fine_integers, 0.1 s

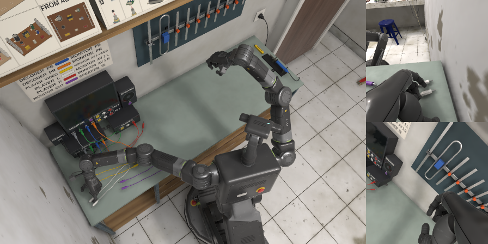R 501 58 528, 0 0 -100, 87 50 0, 8, tips 18 31 106, 18 64 108, 7 43 74, -10 40 66, -22 39 60. L 193 814 30, -17 49 -86, 82 55 15, 47, tips 15 -4 123, 15 -89 124, 6 -43 74, -10 -40 66, -22 -39 59. Base. Camera -225 489 1604, 41 -17 -89, -27 -96 6
50112,5825,52753,15728,27189,-8,797,1751,3057,10620,1795,6380,10797,661,4329,7434,-987,4013,6636,-2155,3905,5991,19315,81379,2966,-12255,-24101,-5221,4728,1478,-404,12330,1472,-8941,12388,630,-4322,7425,-976,-4034,6573,-2163,-3863,5929,0,0,0

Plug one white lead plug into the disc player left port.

50134,5806,52738,15735,27201,4,836,1757,3085,10591,1806,6388,10808,661,4332,7446,-988,4017,6646,-2132,3906,5955,18708,81004,2101,-12188,-24110,-5306,4737,1521,-393,12336,1467,-8937,12390,630,-4324,7436,-979,-3960,6627,-2132,-3875,5895,7,-9,3
